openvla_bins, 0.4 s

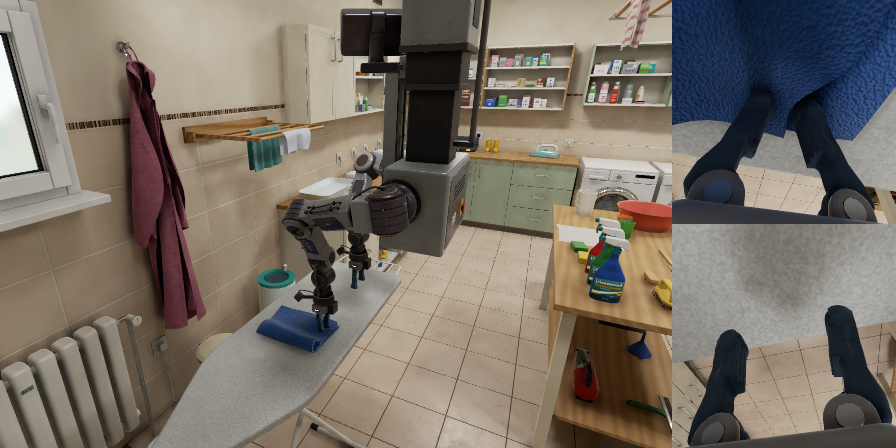R 81 210 1417, 1 94 35, 45 -31 84, 54. L -41 335 1269, -1 95 32, 49 -27 83, 13. Base. Camera 1664, -1 -94 -35

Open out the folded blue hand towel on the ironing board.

128 128 128 128 128 128 191 127 129 128 129 128 128 8 128 128 128
